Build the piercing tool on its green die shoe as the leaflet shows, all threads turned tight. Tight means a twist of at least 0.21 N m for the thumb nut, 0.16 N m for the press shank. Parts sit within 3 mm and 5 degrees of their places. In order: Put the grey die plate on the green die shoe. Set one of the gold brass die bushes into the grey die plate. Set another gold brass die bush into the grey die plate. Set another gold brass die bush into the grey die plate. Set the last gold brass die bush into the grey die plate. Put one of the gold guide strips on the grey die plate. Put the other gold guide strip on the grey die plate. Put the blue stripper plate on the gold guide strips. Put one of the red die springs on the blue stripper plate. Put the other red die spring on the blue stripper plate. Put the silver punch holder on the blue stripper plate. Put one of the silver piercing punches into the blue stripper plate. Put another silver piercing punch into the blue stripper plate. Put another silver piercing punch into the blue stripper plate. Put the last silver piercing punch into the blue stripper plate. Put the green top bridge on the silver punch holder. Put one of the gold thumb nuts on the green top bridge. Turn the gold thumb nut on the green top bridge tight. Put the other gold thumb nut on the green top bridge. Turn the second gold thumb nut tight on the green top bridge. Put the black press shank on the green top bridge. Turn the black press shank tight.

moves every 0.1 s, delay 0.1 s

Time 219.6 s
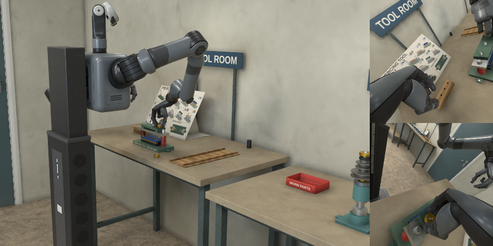C512 R467620793500600499416501555021t517527623i525564624m506565625r487540561e510515722 L418599870500600500402500479018t517471624i525436625m506436625r487460567e327586820

R499500502501553500500
R499499502501553500500r500501498
R499499501500554500500
R500500501500554500500
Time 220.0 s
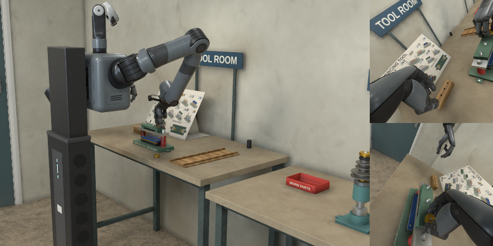C512 R467620794499600500483500599021t516527623i525564624m506565625r487541558e511512715 L418599870500600500402500479018t517471624i525436625m506436625r487460567e327586820

R500500501500553499500r500501499
R500500501500553499500e490510537
R500500501500554499500
R500500501500554499500r500501499e484514541
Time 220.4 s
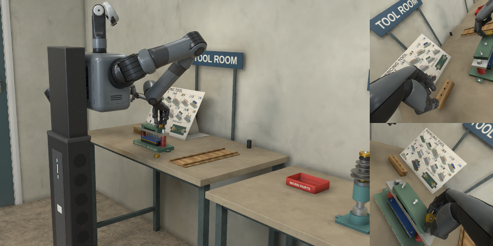C512 R467620794499600500560501580021t517527623i525564624m506565625r487542557e509515725 L418599870500600500402500479018t517471624i525436625m506436625r487460567e327586819

R500500500500554499500
R500500500500554499500e484519533
R500500500500550500500t501509498i500497499m500494498
R500500499500535500500t500502500i500499500m500498500
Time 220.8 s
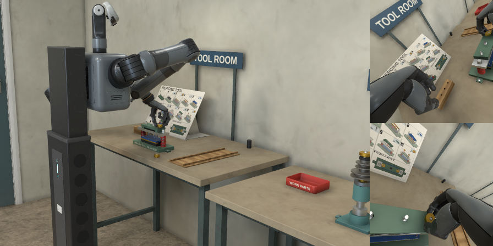C512 R468620794500600500599500512021t517528623i525564624m506565625r486543556e503523741 L418599870500600500402500479018t517471624i525436625m506436625r487460567e327586819

R500500499500519500500t500499500i500501500m500501500
R500500499500508500500t500498500i500501500m500501500
Rt500498500i500502500m500502500
Rt500498500i500502500m500502500
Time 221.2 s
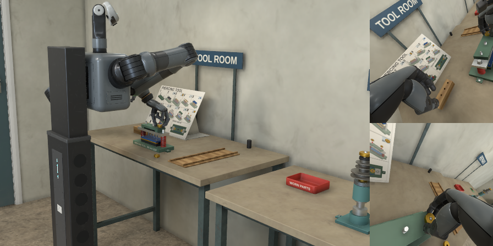C512 R468620794500600500599500485025t517525624i525566624m506567625r486543556e501528745 L418599870500600500402500479018t517471624i525436625m506436625r487460567e327586819

Rt500494500i501507500m500507499r500499502
Rt500494500i501509500m500507499r500498506
R500500500i501507500r500498508
hold
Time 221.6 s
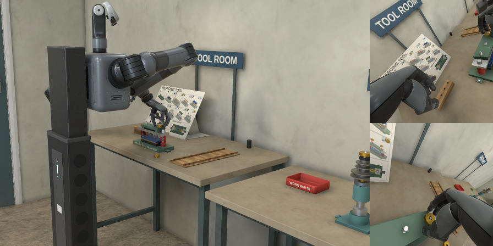C512 R468620794500600500599500485037t517520624i526573624m506574624r487541560e501528745 L418599870500600500402500479018t517471624i525436625m506436625r487460567e327586819

R500500500500498500500r500500504
R500500500500488500500r500500503e500492497
R500500500500475500500
R500499500500461500500
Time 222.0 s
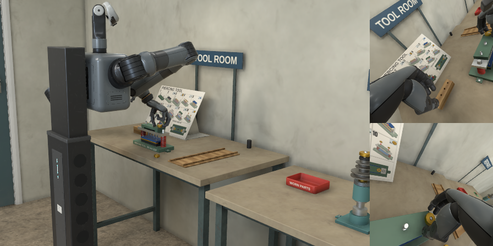C512 R468620794500600500600500498040t517519624i526575624m506575624r487540566e501526744 L418599870500600500402500479018t517471624i525436625m506436625r487460567e327586819

R500499499500452500500e511479476
R499499499500448499500
R499499499500446500500
R499500499500446500500e516487460
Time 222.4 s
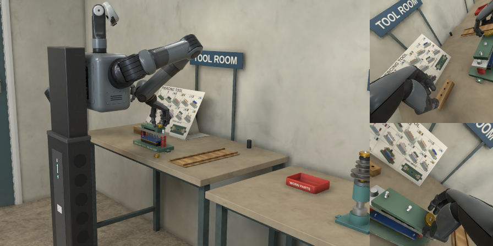C512 R467620794500600500576500565040t517519624i526575624m506575624r487540567e505519735 L418599870500600500402500479018t517471624i525436625m506436625r487460567e327586820

R500500499500446500500
R500500499500447500500e510492464
R500500499500447501500
R501500500500447501500
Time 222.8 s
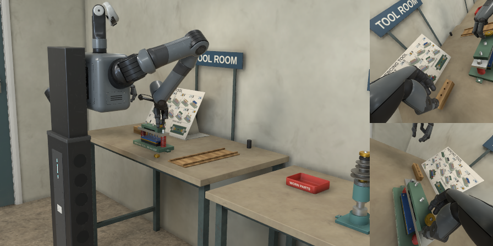C512 R467620794501600500506500600040t517519624i526575624m506575624r487540567e511514719 L418599870500600500402500479018t517471624i525436625m506436625r487460567e327586820

R501500500500447500500
R502500500500446500500
R502499500500446501500e497504517
R502499500499447500500
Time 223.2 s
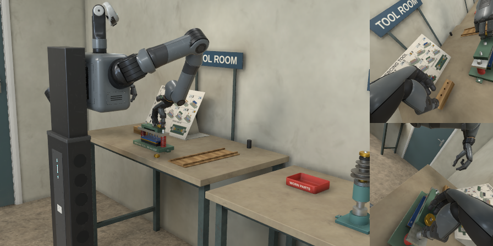C512 R467620793501600500432500573040t517519624i526575624m506575624r487540567e511512716 L418599870500600500402500479018t517471624i525436625m506436625r487460567e327586820

R502500500499447500500
R501500501499447500500
R501500501499447500500t500502500i500498500m500498500
R501500501499447500500t500505500i500496500m500495500
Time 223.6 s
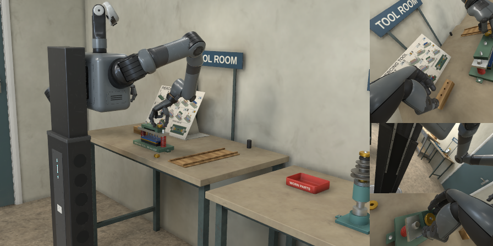C512 R468620793500600500400500502040t517519624i526575624m506575624r487540567e508516728 L419599870500600500402500479018t517471624i525436625m506436625r487460567e327586819

R500500501499449500500t500505500i500496500
R499500502499462500500t500505500i500496500m500495500
R499500502500477499500t500504500i500496500m500495500
R500499501500489500500t500504500i500496500m500495500
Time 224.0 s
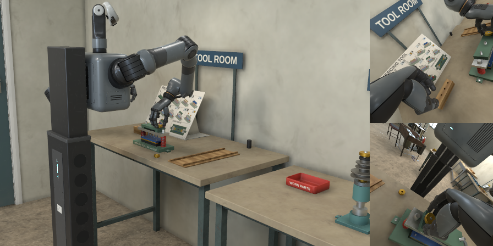C512 R468621794500600500419500441029t517524624i526571624m506569624r487540567e500520743 L418599870500600500402500479018t517471624i525436625m506436625r487460567e327586819

R500499500500497500500t500504500i500496500m500495500
Rt500504500i500496500m500499500
Rt500499500i500496500
R500500500500502500500i500496500m500501500
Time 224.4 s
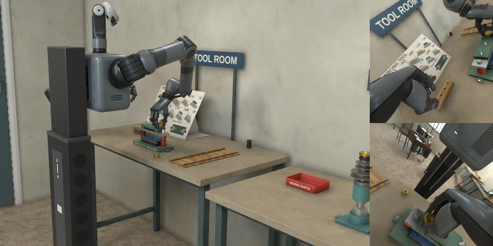C512 R468620794500600500423500436024t517526624i525566625m506567625r487540567e499521744 L418599870500600500402500479018t517471624i525436625m506436625r487460567e327586819

R500500500500511500500t500505499i500499500m500497499
R500500500500522500500t501511498i500497499m500494498r500500497
R500500499500536500500t501510498i500498499m500495498e515493477
R499500499500548501500t501509498i500496499m500495498r500500497
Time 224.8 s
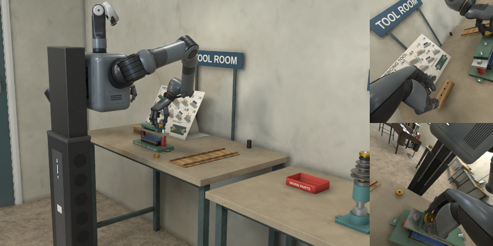C512 R468620794500600500410500456022t517527624i525565625m506566625r487540565e501520741 L418599870500600500402500479018t517471624i525436625m506436625r487460567e327586819

R499500500501553501500t501510498m500494498r500500497
R499500500501553500500t501511497i500495498r500500497
R498499500501553500500t501513497m500493498r500500497
R498499501501554501500i500495498r500500497
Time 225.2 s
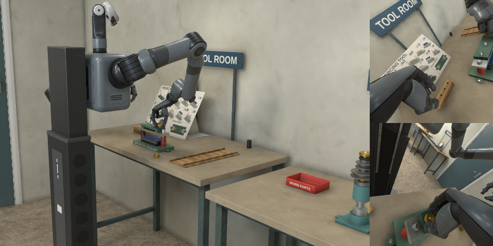C512 R468620793501600500406501533021t516528624i525565624m506566625r487540561e509516726 L419599870500600500402500479018t517471624i525436625m506436625r487460567e327586819

R498499501501554501500
R499499501500553500500t502514496r500501497
R499499502500553500500
R499500502501553500500
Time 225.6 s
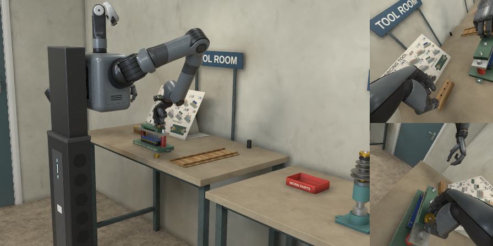C512 R467620793500600499460501592021t516528624i525565624m506566625r487541558e511512715 L419599870500600500402500479018t517471624i525436625m506436625r487460567e327586819

R499500502501553500500r500501499
R500500502500554500500
R500500502500554499500e489508537
R500500502500553499500
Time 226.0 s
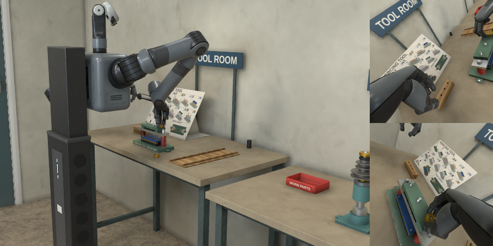C512 R467620794499600500540501592021t516528623i525565624m506566625r487542557e511515720 L418599870500600500402500479018t517471624i525436625m506436625r487460567e327586819

R500500501500553499500e484512541
R501500501500554499500
R501500501500554499500e484519534
R501500500500551500500t501511498i500496500m500494498r500501500
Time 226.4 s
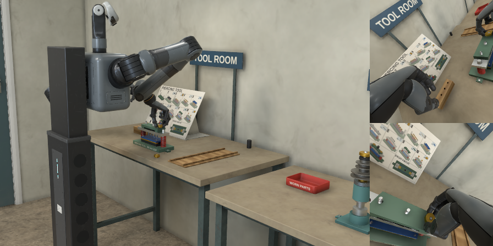C512 R467620794500600500594500534021t517528623i525565624m506566625r487542557e505521737 L418599870500600500402500479018t517471624i525436625m506436625r487460567e327586819

R500500500500538500500t500504499i500499500m500498499r500501500
R500500499499522500500t500499500i500501500m500501500r500499500
R500500499500510500500t500499500m500501500r500499500e496501505
R500500499500503500500t500498500i500502500m500502500
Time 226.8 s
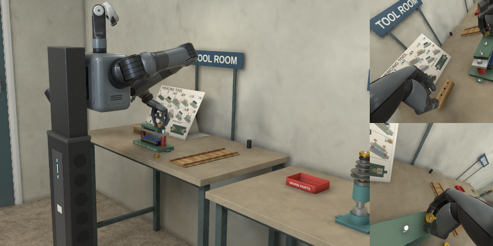C512 R468620794500600500599500486024t516526624i525566624m506567625r487542557e501528744 L418599870500600500402500479018t517471624i525436625m506436625r487460567e327586820

Rt500498500i500502500m500502500
Rt500495500i501506500m500506500r500500501
Rt500493500i501510500m500507500r500499505
Ri501508500
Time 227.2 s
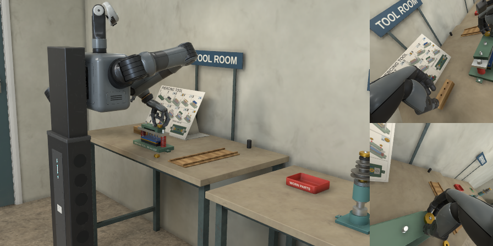C512 R468620794500600500599500485031t516523624i526570624m506571625r487542557e500527745 L418599870500600500402500479018t517471624i525436625m506436625r487460567e327586820

Rt500497500i500503501r500499505
Rr500499505
R500500500500491500500i500499500r500499505
R500500500500478500500
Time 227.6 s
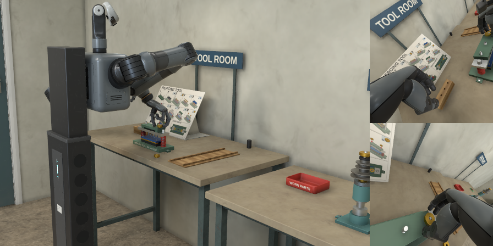C512 R468620794500600500599500487040t516519624i526575625m506575625r487540564e500527745 L418599870500600500402500479018t517471624i525436625m506436625r487460567e327586820

R500500500500465500500
R499500500500455500500e510481479
R499500499500449500500
R499499499500448500500e515482466
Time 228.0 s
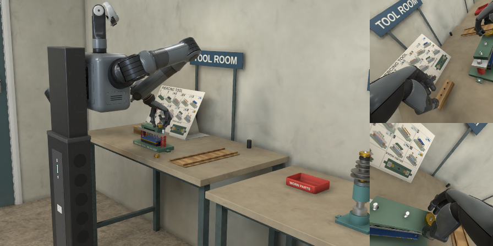C512 R467621794500600499591500542040t516519624i526575624m506575625r487540567e503522739 L418599870500600500402500479018t517471624i525436625m506436625r487460567e327586820

R499499499501448500500e515484463
R499500499501447500500
R499500499500447500500e512492462
R500500499500448500500
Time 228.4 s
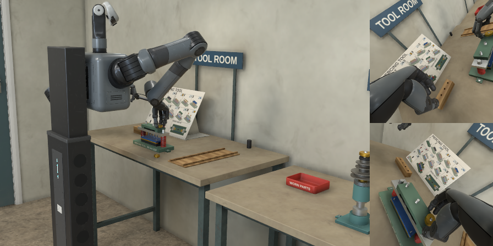C512 R467620794500600500534500594040t516519624i526575624m506575625r487540567e510515724 L418599870500600500402500479018t517471624i525436625m506436625r487460567e327586819

R501500499500448500500
R501500499500447500500
R502500499499447500500
R502500500499448501500
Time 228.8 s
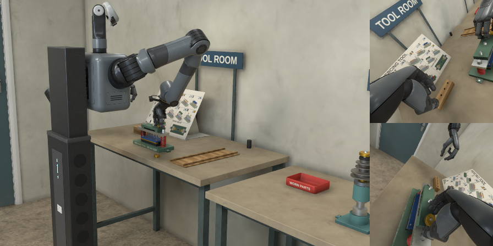C512 R467620793501600500456500590040t516519624i526575624m506575625r487540567e512513714 L418599870500600500402500479018t517471624i525436625m506436625r487460567e327586820

R502500500499448501500e497506520
R502500500499448500500
R502500500499448500500
R501500501499448500500t500501500m500499500
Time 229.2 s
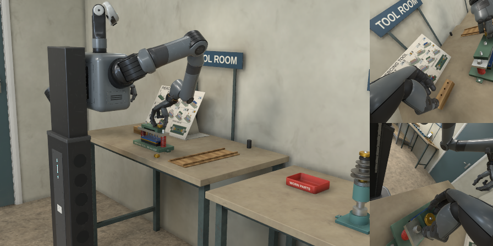C512 R468621793501600500405501532040t516519624i526575624m506575625r487540567e510514722 L419599870500600500402500479018t517471624i525436625m506436625r487460567e327586819

R501499502499447500500t500505500i500496500m500494500
R500500502499448500500
R499500502499458500500t500505500i500496500m500494500
R499500501499473500500t500505500i500496500m500494500
